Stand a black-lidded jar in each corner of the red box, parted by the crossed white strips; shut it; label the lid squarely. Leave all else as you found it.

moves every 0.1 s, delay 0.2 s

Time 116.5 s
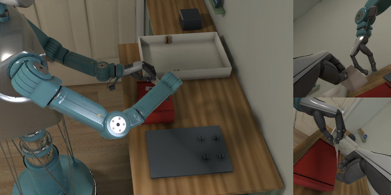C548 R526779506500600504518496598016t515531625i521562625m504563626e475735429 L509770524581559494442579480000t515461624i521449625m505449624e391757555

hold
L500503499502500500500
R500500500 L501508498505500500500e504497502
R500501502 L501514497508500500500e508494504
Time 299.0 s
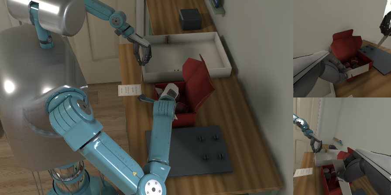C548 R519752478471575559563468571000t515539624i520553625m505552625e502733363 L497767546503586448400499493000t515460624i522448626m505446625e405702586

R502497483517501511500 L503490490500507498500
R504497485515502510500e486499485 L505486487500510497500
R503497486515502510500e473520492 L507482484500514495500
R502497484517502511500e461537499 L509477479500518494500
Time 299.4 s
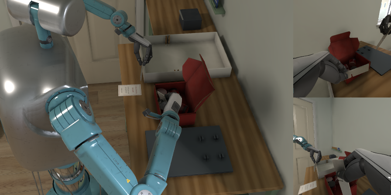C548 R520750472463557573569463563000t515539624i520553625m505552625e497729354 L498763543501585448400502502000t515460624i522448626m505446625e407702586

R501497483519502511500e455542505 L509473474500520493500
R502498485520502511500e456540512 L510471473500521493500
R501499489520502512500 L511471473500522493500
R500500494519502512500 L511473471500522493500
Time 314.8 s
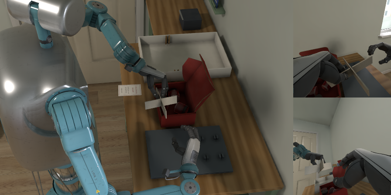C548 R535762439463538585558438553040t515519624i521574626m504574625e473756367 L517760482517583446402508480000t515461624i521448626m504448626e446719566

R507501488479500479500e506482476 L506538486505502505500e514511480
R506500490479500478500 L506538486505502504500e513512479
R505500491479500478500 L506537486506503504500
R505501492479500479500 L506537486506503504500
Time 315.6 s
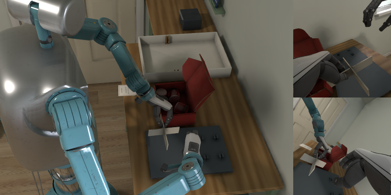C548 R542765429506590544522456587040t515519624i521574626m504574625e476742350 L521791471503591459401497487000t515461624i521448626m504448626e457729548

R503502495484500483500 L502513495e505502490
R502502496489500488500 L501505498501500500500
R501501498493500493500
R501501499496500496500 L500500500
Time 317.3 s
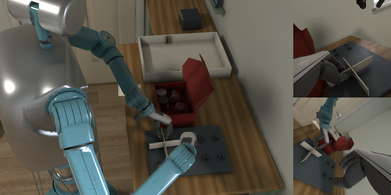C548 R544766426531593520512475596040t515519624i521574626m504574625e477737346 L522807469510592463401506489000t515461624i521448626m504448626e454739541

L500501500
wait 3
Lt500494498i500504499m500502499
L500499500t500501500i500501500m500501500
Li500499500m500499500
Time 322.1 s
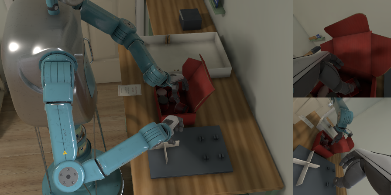C548 R530766444535593512536475590040t515519624i521574626m504574625e444737384 L542784516534594489450508414065t515493625i521413626m504413626e477734562

hold
hold
hold
hold
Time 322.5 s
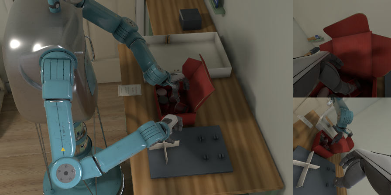C548 R530766444536593511537475590040t515519624i521574626m504574625e444737384 L543784515534594489449508414065t515493625i521413626m504413626e478734562

hold
L500504500
L500510500500499500500
L500518499
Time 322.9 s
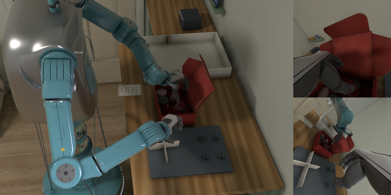C548 R530766444536593511537475590040t515519624i521574626m504574625e444737384 L543784516534594489449508414065t515493625i521413626m504413626e477734562

L500524499500498500500
L500527499
L500528499
L500527499
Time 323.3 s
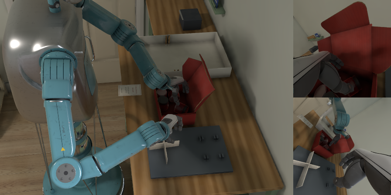C548 R530766444536593511537475590040t515519624i521574626m504574625e444737384 L543792515534594490451508413065t515493625i521413626m504413626e475737558

L500525500
L500522500
L500518500
L500512501
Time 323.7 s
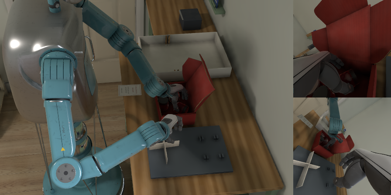C548 R530766444536593511537475590040t515519624i521574626m504574625e444737384 L543803515534594490451508413065t515493625i521413626m504413626e472740554

L500507500
hold
hold
hold
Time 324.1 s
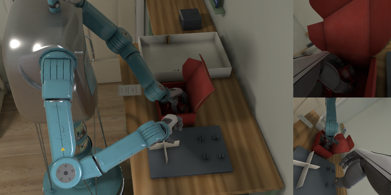C548 R530766444536593511537475590040t515519624i521574626m504574625e444737384 L543808515534594490451508413065t515493625i521413626m504413626e471741552

Lt500498500m500503500
Lt500496500i500502500m500505500
Lm500505500
Lt500497500m500505500
Lt500497500i500502500m500506500
Lt500497500i500503500m500506500
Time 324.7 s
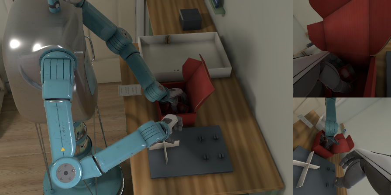C548 R530766444536593511537475590040t515519624i521574626m504574625e444737384 L543808515534594490451508413059t515490625i521414626m504418626e471741552

Lt500496500m500506500
Li500503500m500506500
Lt500501499i500503499m500501499
Li500504499
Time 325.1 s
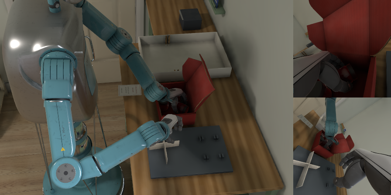C548 R530766444536593511537475590040t515519624i521574626m504574625e444737384 L543808515534594490451508413052t515488625i521418626m504424626e471741552

Lt500501500i500505500
Li500505500
Li500505500
Li500505500
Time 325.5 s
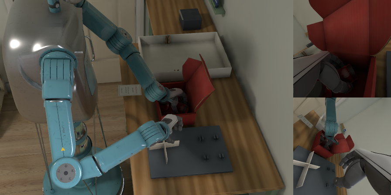C548 R530766444536593511537475590040t515519624i521574626m504574625e444737384 L543808515534594490451508413051t515490624i521423625m504424625e471741552

Lt500499500i500501500
Lt500492500i500503500m500502500
Lt501486499i500507499m500504500
Lt501483498i500510498m500505499
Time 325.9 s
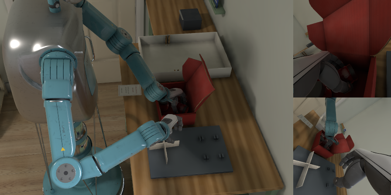C548 R530766444536593511537475590040t515519624i521574626m504574625e444737384 L543808515534594490451508413048t515488625i521425626m504425625e471741552

hold
Lt501483497i499513497m500507498
Lt501483498
hold
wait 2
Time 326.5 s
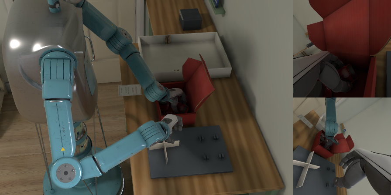C548 R530766444536593511537475590040t515519624i521574626m504574625e444737384 L543808515534594490451508413046t515488624i521427625m504426625e471741552

hold
L499500500
hold
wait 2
R500500501t500494500i500506500m500506500 L500497499e503496501
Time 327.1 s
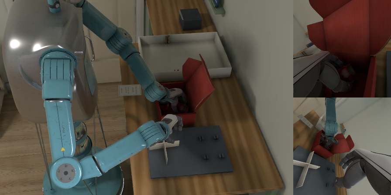C548 R530766444536593511537475590040t515519624i521574626m504574625e444737384 L543808515534594490451508413046t515488624i521427625m504426625e471741552

Rt500489500i500511500m500511500 L500492499
Rt501489500i500511500m500510500 L500484500
Ri500506500m500506500 L500477500
L500469500
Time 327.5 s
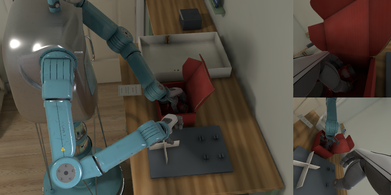C548 R530766445535593511537475590059t515510624i521584626m504584625e444737385 L543805515534594490451508413046t515488624i521427625m504426625e473740554

R500499501t500499500 L499464500499501500500
R500499503501499500500 L497463499496504499500e508492526
R499498506502499501500 L494465499492508497500e506494535
R499495516504497502500 L490471500487514495500
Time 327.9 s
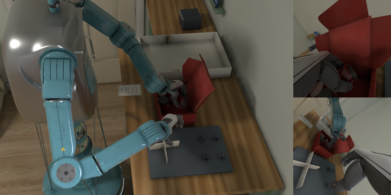C548 R530766445535593512536474590064t515507624i521586626m504586625e444737385 L542791515534593487449506414046t515488624i521427625m504426625e475737561

R498492527506495502500 L486476499483518494500
R497490538509493503500 L484480498480521493500
R497488545512492504500 L483481497478522493500
R497486549513492505500 L483483497478522493500e479498551
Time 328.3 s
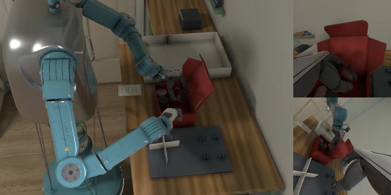C548 R529762458530592524531467589064t515507624i521586626m504586625e448740388 L536779513535582454428492431046t515488624i521427625m504426625e473737581

R497486550512492505500 L484483496478522492500t500482498i500511498e478496547
R497486551512491505500 L484483496478523492500
R497487550513491504500 L484483496478523492500
R497488545512492504500 L486484497480521493500
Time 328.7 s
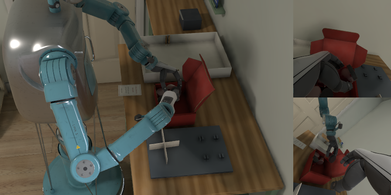C548 R527757477521589541524455586064t515507624i521586626m504586625e458746397 L530772510525563426411485457046t514488624i521427625m504426625e463737600

R498490538510493504500 L488488497482518494500
R499492528507495503500 L492491497487513496500
R499495518505497501500 L495495498492508498500
R499498508 L498497498496504499500
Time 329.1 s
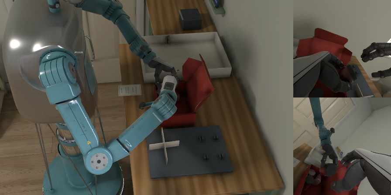C548 R525753493511583554518444581064t515507624i521586626m504586625e465750408 L524766509509541409402487485046t514488624i521427625m504426625e457735609

L499499499
R500500500
Lt503482498
hold
hold
